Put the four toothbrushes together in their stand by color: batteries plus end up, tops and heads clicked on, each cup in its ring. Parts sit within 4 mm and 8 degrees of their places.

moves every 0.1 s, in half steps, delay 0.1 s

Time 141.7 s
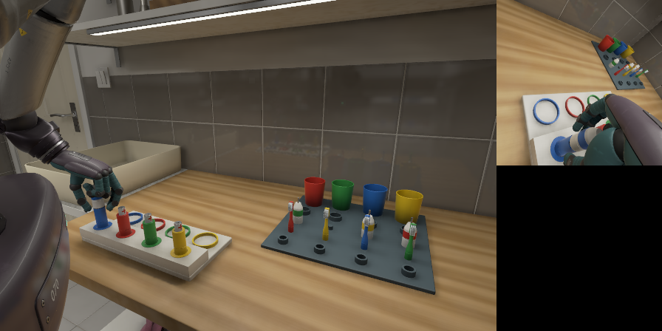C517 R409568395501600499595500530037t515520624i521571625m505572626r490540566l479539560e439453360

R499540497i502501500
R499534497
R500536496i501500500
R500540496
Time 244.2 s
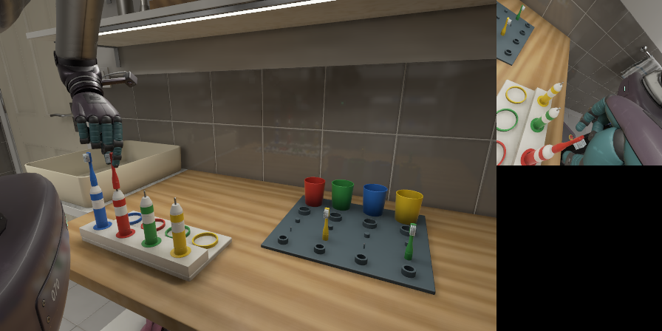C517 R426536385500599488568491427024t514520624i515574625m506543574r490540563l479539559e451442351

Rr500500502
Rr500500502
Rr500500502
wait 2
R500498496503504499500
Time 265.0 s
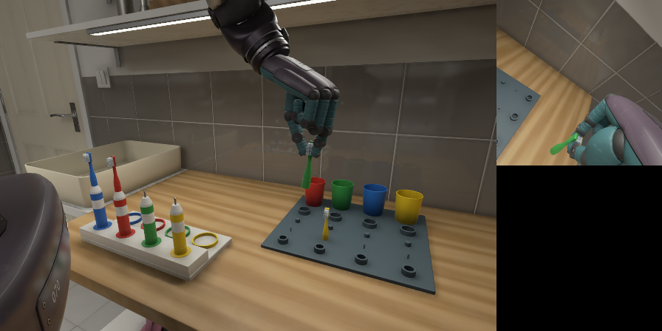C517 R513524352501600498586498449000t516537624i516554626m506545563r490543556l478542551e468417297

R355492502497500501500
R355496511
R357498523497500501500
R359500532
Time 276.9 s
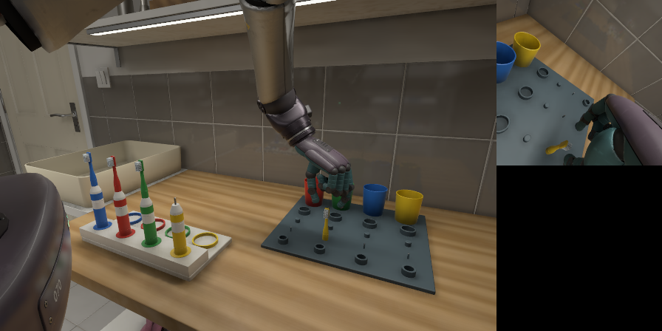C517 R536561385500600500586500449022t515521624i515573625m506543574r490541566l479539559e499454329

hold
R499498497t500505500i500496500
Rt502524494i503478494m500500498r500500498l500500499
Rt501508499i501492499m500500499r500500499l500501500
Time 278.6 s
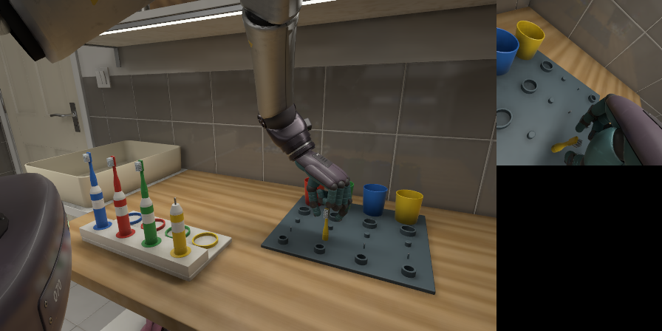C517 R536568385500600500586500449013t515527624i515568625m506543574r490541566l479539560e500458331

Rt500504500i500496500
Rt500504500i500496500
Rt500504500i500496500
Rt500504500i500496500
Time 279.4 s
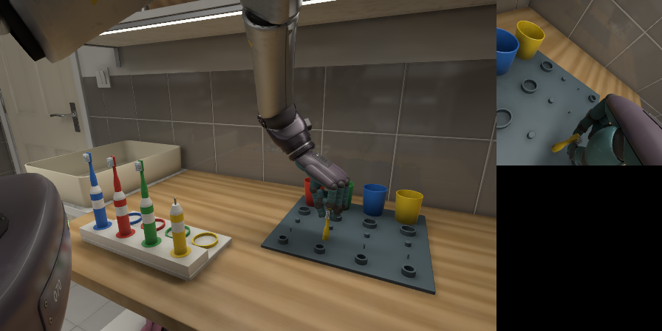C517 R536568385500600500586500449000t515536625i516558626m506543574r490541566l479539560e500458331

Rt500501500i500499500
Rt500506498i500494498m500500499r500500499l500500499
R499500497t501512495i502489495m500500497r500500497l500500497
Rt501515494i502485494l501500497
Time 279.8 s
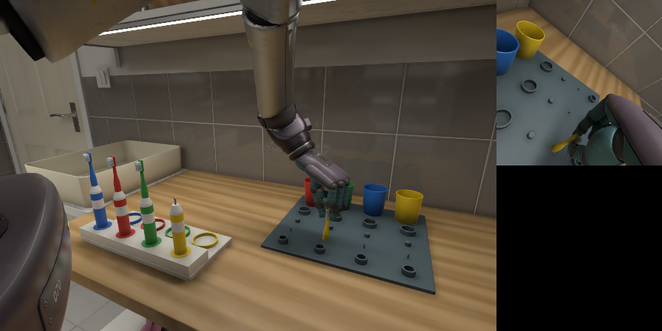C517 R536568385500600500586500449000t515537624i516556625m506543573r490541565l479539558e500458331

Rm500500497r500500497
Rt501515495i502485495m500500497r500500497l501501498
Rt501512496i502488496m500500497l501500498
Rt501507498i501493498m500500497r500500497l500500498
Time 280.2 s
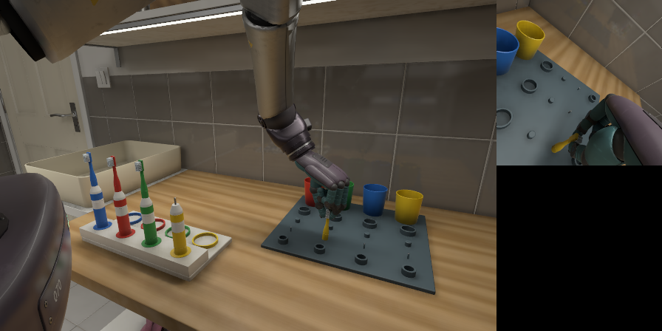C517 R536568385500600500586500449000t515538624i516556625m506544569r491540561l479540555e500458331

Rm500500497l500500498
Rm500500497r499500497l500500498
R499496497m500500497r499501498l500501498
R499488497
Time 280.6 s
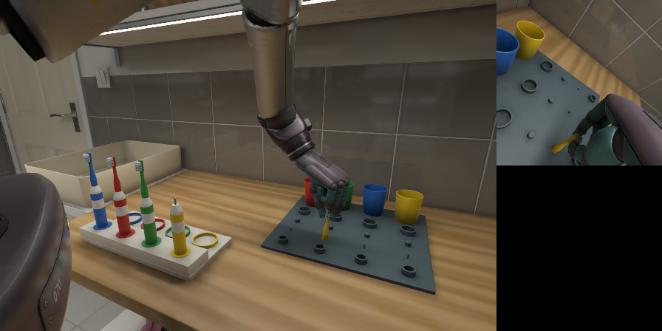C517 R536568385500600500586500449000t515537624i516556626m506544566r490540558l479540553e500458331

R499476497
R499462497m500501499r500501499l500501499
R497448497500498500500
R491428492
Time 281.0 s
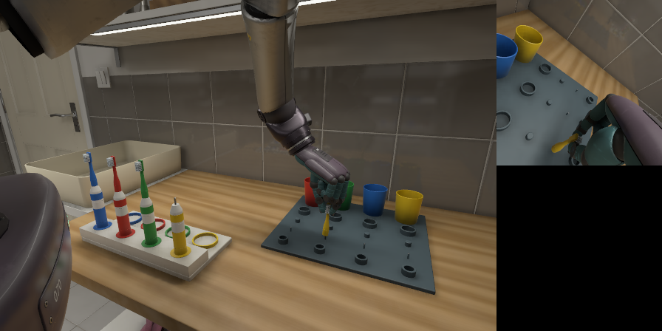C517 R535562385500600500586500449000t515537624i516556626m506545564r490542557l478541552e499455329

R480408485
R464394473
R448386460
R432392446
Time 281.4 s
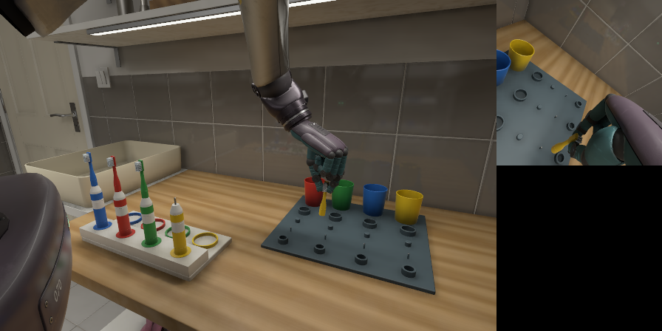C517 R531548382500600500586500450000t515537624i516556626m506545564r490542557l478541551e494444323

R420400439497500501500t501509497i502491497m500500499r500501499
R410412432t501511496i502490496
R402422431t501513496i502488495
R394432427496500500500t502514495i502487494
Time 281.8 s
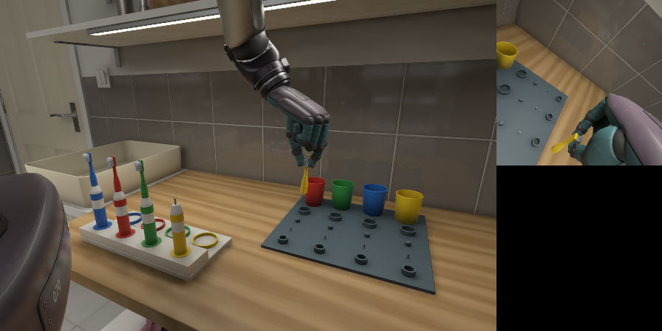C517 R517533372500600499586500450000t515538624i516556625m506545563r490542556l478541551e485430312

R388442427t502516494i503485494
R383452429496500500500
R377462433i502484494
R370474443496500500500
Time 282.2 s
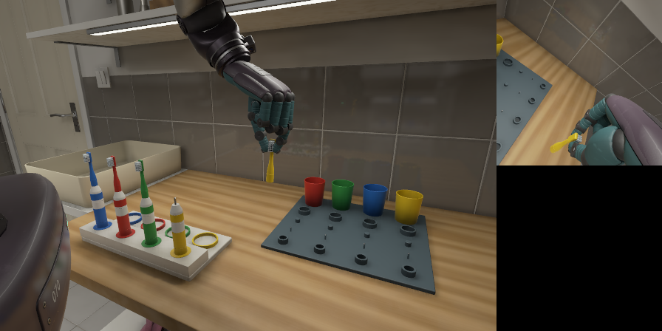C517 R499524361500600498587498450000t515538624i518556625m506545563r490543556l478541551e471420303

R366484457496500500500
R364492482494500499500
R365498509
R377500536495500502500
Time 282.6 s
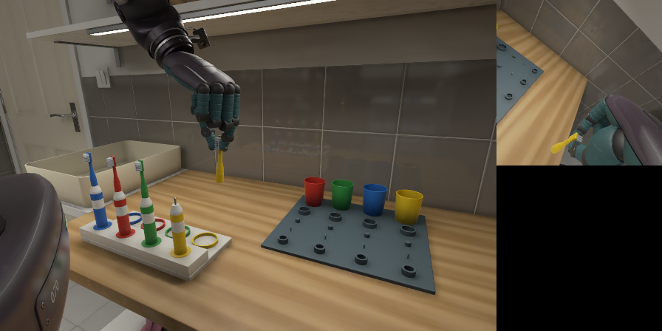C517 R478522357501600495587496450000t515538624i516556625m506545563r490543556l478541551e463416303

R393504554495500502500
R418510553495500502500
R441518544t502513496i502486495
R466526529t501508498i501491497m500500499r500501499l500501499
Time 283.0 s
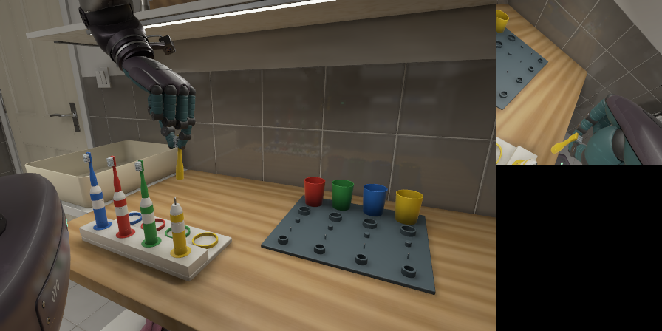C517 R463524365501600492587495450000t515538624i516556625m506545563r490543556l478541551e466421316

R483530514t501506498i501493497
R492524503m500500501
Ri501493498m500500501r500500501l501499501
hold
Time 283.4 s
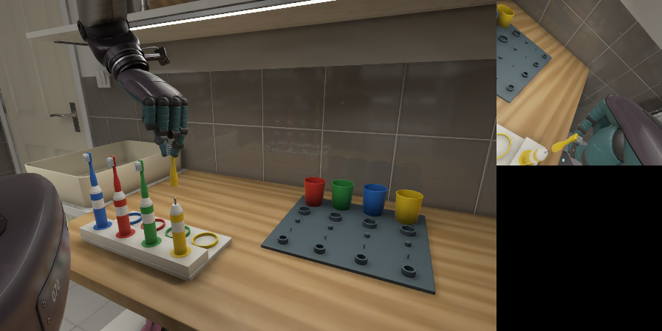C517 R461528367501600492586496450000t515537624i516556625m507545563r490543556l478542551e467424321

hold
hold
R499508497500500496500
R496516498499500493500
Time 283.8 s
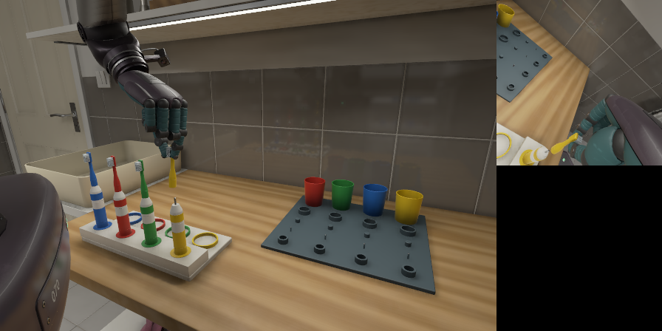C517 R461528367501600492586495450000t515537624i516556626m507545563r490543557l479541552e467424321

R496522498
R498522499498500495500
R499516497
hold
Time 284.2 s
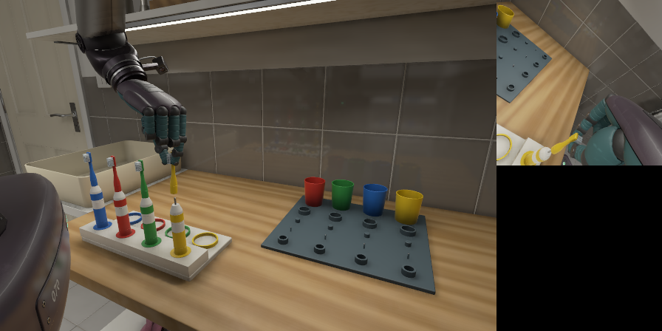C517 R461532367504600491586492450000t515537624i516556626m507545563r490543557l479541552e468426325

hold
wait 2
R499502497
R499506497
R500508496
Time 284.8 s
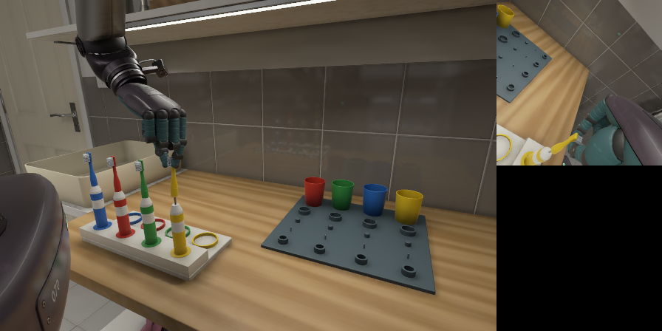C517 R461533367504599491586492450000t515537624i516556626m507545563r490543557l479541552e468427326

R500510496
hold
hold
hold
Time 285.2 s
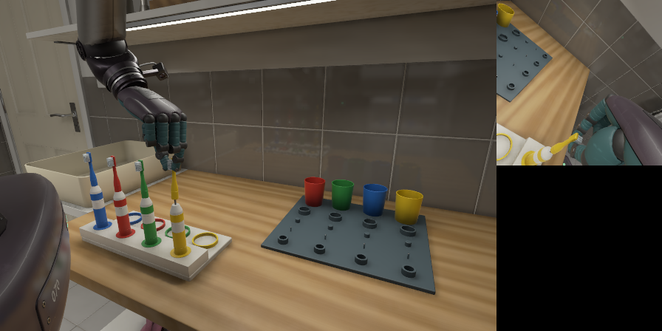C517 R461534367505599491586492450000t515537624i516556626m507545563r490543557l479541552e468427327

R498504499t502508498i502491497
R497506501t502513495i503486494
R497510503t502516494i503483493
R497512501t502519492i503481491
R497516501t503522491i504478490r499500499
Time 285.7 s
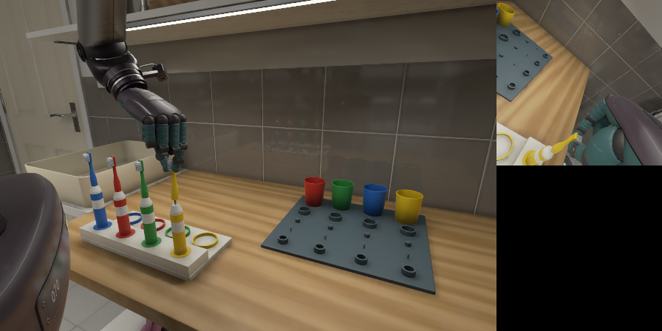C517 R460535368505599491586492450000t516538624i517556625m506545563r490543557l479541552e468428328

R498516499t504525489i505475487
Rt504528487i506472485l500501499
Rt505531485i507470483m500500499
R501504498
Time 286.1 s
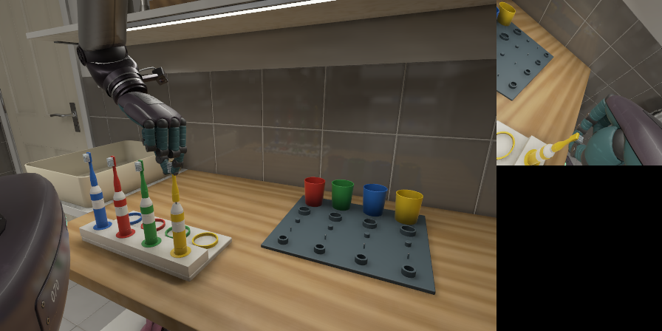C517 R460536368505599491586491450000t515538624i516555625m507545563r489543556l478542551e469429329

R501500498
hold
R501500498
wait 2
Rt502516494i503484493
Rt500500499i500499500
Rt500498500i500502500
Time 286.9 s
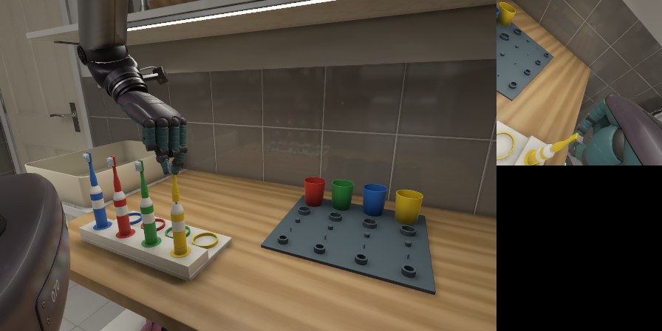C517 R460536368505599491586492450000t515538624i516556625m507545562r489543556l478542551e469429328

Rt500496500i499504500
Rt500490500i499511499m500500502r500499502l500499501
Rt500483500i499518500m500497504r501497503l501497503
Rt500487500i499513500m500499507r500498506l500499504
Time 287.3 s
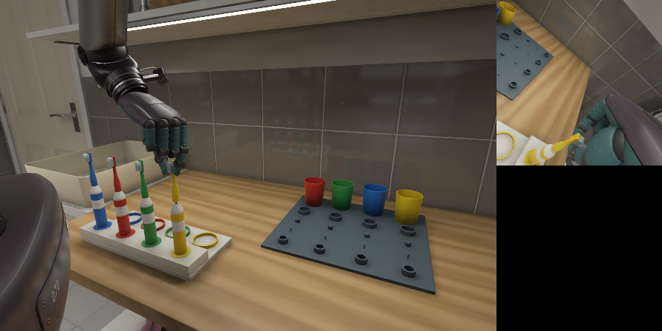C517 R460536368504599491586492450008t515531624i515563625m507545563r490542557l478542551e469429329

Rt500493501i500506501m500500506r500499504l501498504
Rm500500506l501499506
Rm500500505r500500502
Rr500500502l500500503
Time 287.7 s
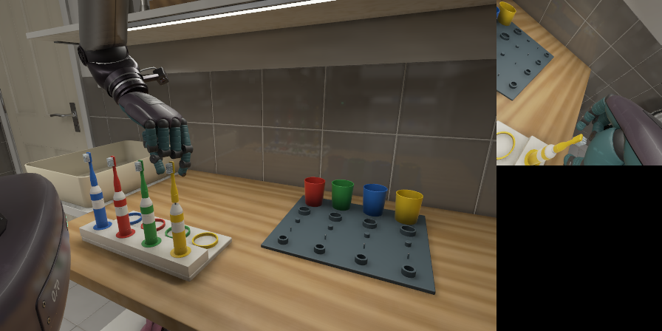C517 R460536368504599491586492450023t515520625i515573626m507543571r490541562l479539557e469429329

Rr500500502
R499498497502500501500r500500502
R500500500505500502500r500500502
R501502503509500504500r500500502
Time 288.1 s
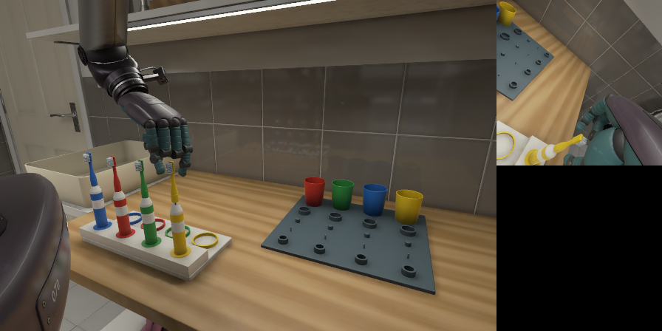C517 R460536368504600492586492450022t515521625i515573626m507543574r490540565l478539559e469429328

R503502503511500505500
R502502505511500505500
R502502505510500507500
R500506504508500506500
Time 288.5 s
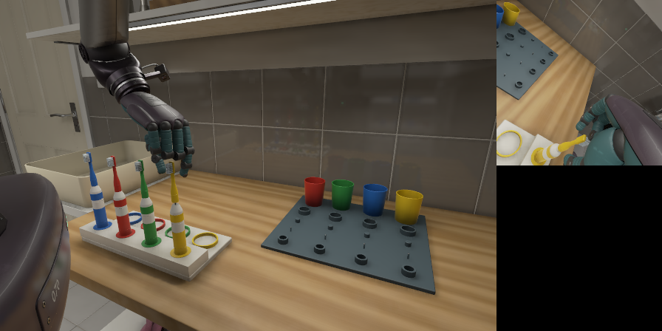C517 R461537370501600498586498450022t515521625i515573626m507543574r490540566l478539559e469428326

R497510503
R492514503
R493520501
R496522500
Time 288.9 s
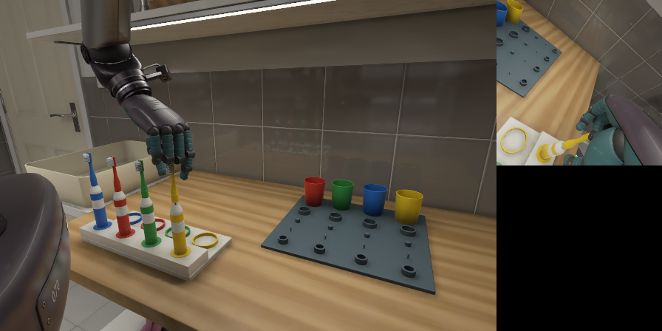C517 R460539371500600500586500450022t515521625i515573626m507543573r490540566l478539559e470428327

R496526498
R498534499m499501503
R498538499m499501504
R496538498m499502506
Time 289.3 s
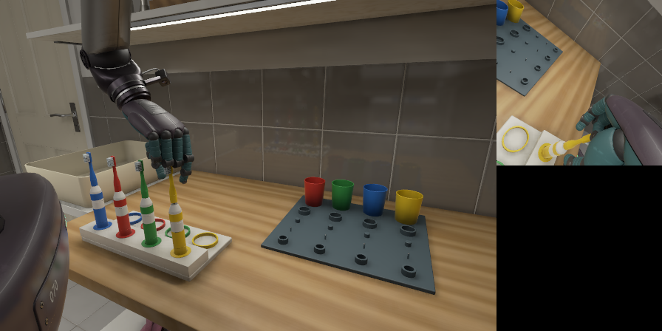C517 R460541371500600499586500450022t515521625i515573626m506543567r490540566l478539559e470430329

R496530498
Rm500501509
Rm500500511
Rm500500513
Rm500500514
Rm500500515
R499530497m500501515
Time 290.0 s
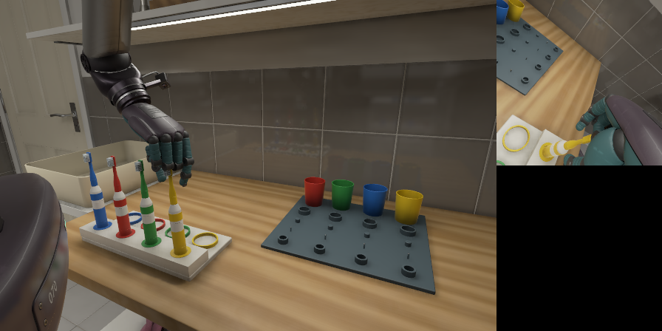C517 R460541371500600499587499450022t515521625i515573626m507542566r490540566l478539559e470431330

R499534497m500502516
R499536497m499502517
Rm499503518
Rm499503519
Rm499504520
Rm499505520
Rm499506521
hold
Rm499507520
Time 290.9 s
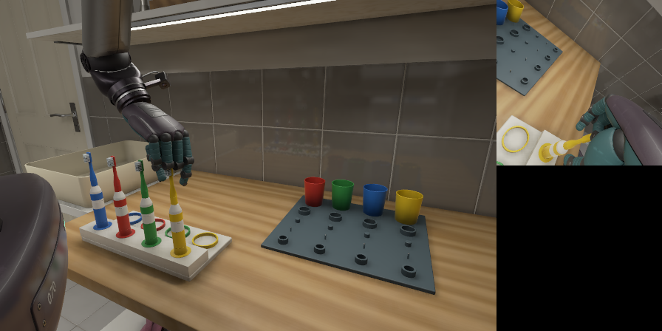C517 R460541371501600499586499450022t515521625i515573626m506542569r490540566l478539559e470431330

Rm499508520
Rm499508520
hold
hold
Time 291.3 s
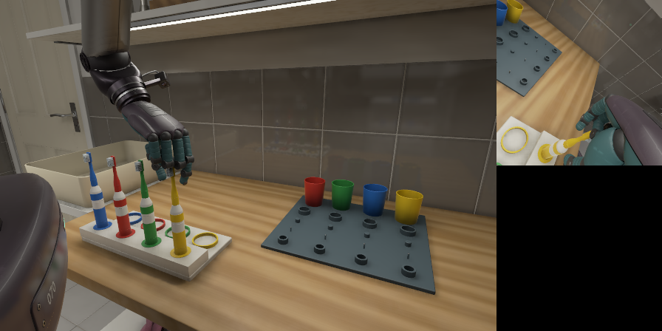C517 R460540371502600498586498450023t515521625i515573626m505545573r490540566l478539559e470430330

hold
Rm500504516
R498542499m500503515
R499532497m501502515
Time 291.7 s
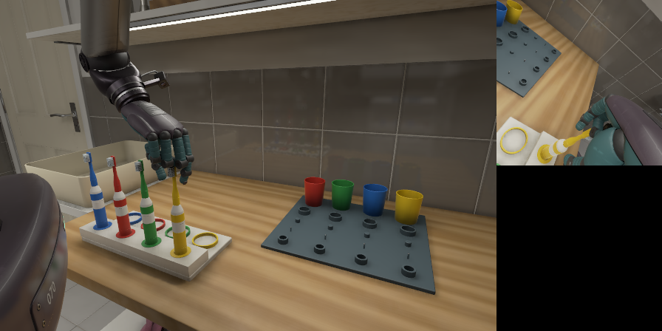C517 R460540371502600498586497450024t515521625i516573626m505546575r490540566l478539559e470431330

R499520497m501502514
R502504496m500502514
R503486497m499502513
R504466495m498503512
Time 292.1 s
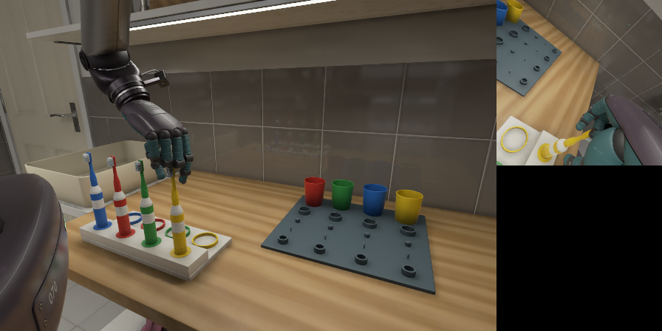C517 R460539371501600499586499450023t515521625i515573626m507545579r490540566l478539559e470429328

R502452495m499503510
R501442494m499501505
R498444495m500497493
R500462496m500496489
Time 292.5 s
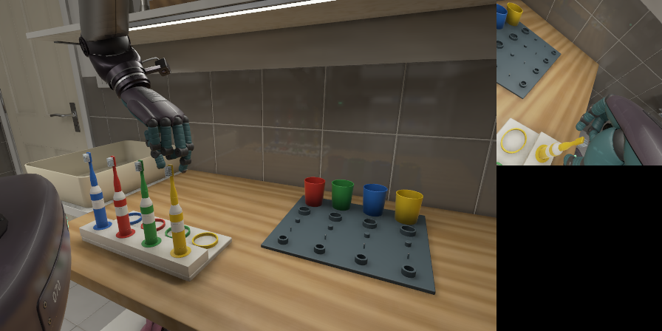C517 R460532371500600500587500450024t515521625i515573626m506547590r490540566l478539559e468425322

hold
hold
Rm500499498
Rm500499498
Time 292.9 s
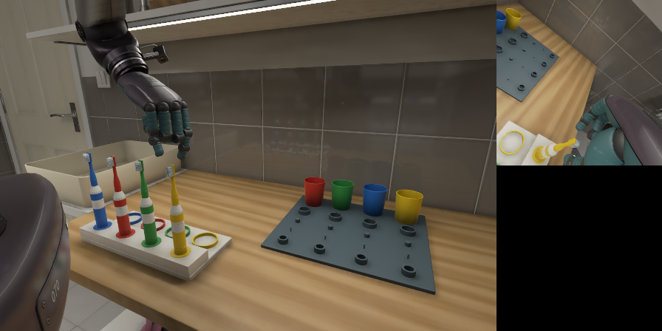C517 R460529371499600500587500450022t515521625i515573626m506544580r490540566l478539559e467424320

R499500497m500499498
Rm500500498
Rt500496501i500506501m500500504
Rt500486502i502517502m499504522
Rt500475500i505526500m498527542
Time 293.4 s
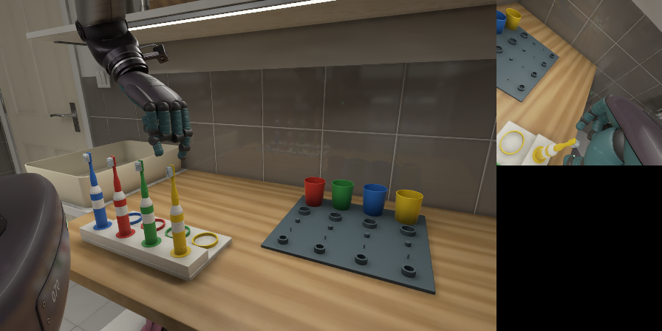C517 R460529371499600500586500450030t515516626i516580627m506542585r490540566l478539559e467424320

Rt501473497i504524497m500551540
Rt501481496i503517496m501558524
Ri504508498m502536506
Rt500496499m501518500
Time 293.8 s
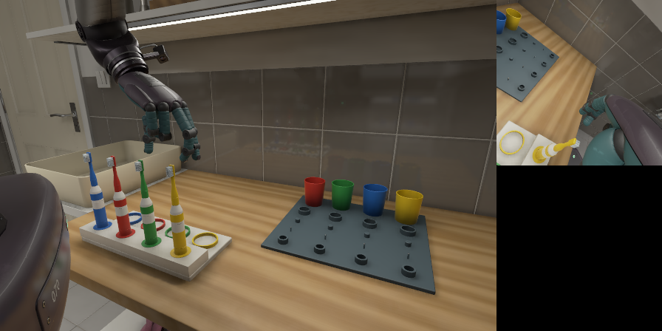C517 R460529371499600500586500450096t515489623i521605624m506600626r490540566l478539559e467424320

hold
Ri501500500
R501500498t500509501i501494501m500494500
R513504501500496500500t500517501i500485501m500488500
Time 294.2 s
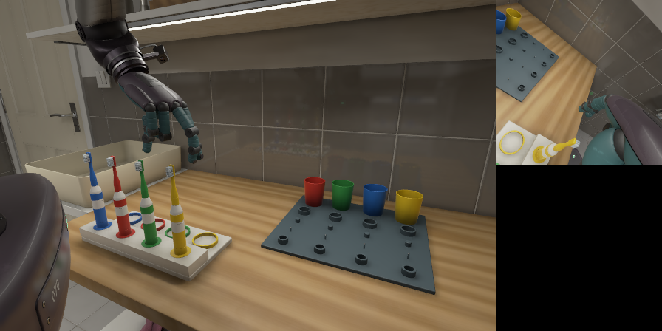C517 R460529371499600500587500450096t515490623i523604625m506605625r490540566l478539559e467424320

R528510506500492500500i500485501m500488500
R552520510500486500500t500513500i500488500m500488500
R576528516498480499500t500514500i500489500m500488500
R598536521498472499500t500515500i500489500m500488500
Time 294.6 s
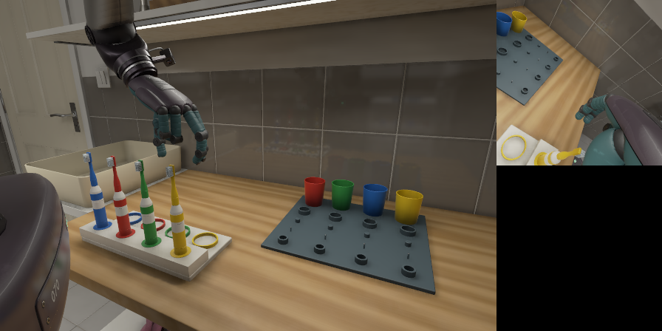C517 R469532373499600499590500457059t515511624i523584626m506586625r490540566l478539559e470425320

R615542526496468498500t500514500i500489500m500488500
R624544530496466498500t500510500i500488500m500488500
R631546531496464498500t500509500i500488500m500488500
R632544532496464498500t500508500i500488500m500488500
